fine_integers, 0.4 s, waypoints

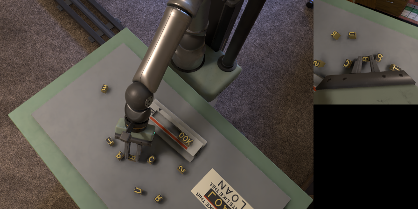R 547 215 901, 48 32 -81, 55 -84 0, 23. Base. Camera 602 386 1747, -25 -27 -93, -73 69 0
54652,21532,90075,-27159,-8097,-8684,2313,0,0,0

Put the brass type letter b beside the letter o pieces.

51975,22102,94429,-25917,-10393,-8274,12,0,0,0
